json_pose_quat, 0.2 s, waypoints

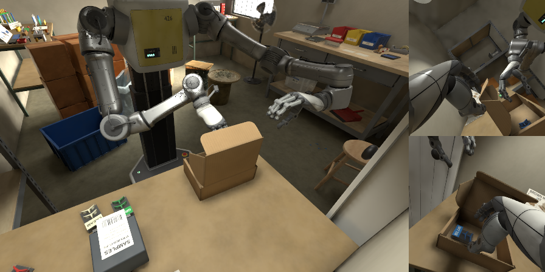R 561 46 129, 24 18 -95, 97 -13 22, 64, tips 12 11 134, 25 91 136, 7 91 135, -12 92 131. L 676 172 253, -13 -73 -67, 12 65 -75, 55, tips 13 -15 134, 25 -87 135, 6 -86 135, -12 -88 131. Base. Camera 1011 -331 618, -65 43 -63, 53 85 3
{"right": {"position": [0.561, 0.046, 0.129], "rotation": [0.011, 0.735, 0.661, 0.151], "gripper": 0.064, "thumb": [0.012, 0.011, 0.134], "index": [0.025, 0.091, 0.136], "middle": [0.007, 0.091, 0.135], "ring": [-0.012, 0.092, 0.131]}, "left": {"position": [0.676, 0.172, 0.253], "rotation": [0.035, -0.083, -0.909, 0.407], "gripper": 0.055, "thumb": [0.013, -0.015, 0.134], "index": [0.025, -0.087, 0.135], "middle": [0.006, -0.086, 0.135], "ring": [-0.012, -0.088, 0.131]}, "base": [0.000, 0.000, 0.000]}

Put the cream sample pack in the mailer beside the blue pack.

{"right": {"position": [0.547, -0.002, 0.131], "rotation": [0.026, 0.764, 0.625, 0.160], "gripper": 0.065}, "left": {"rotation": [0.035, -0.083, -0.909, 0.406]}}
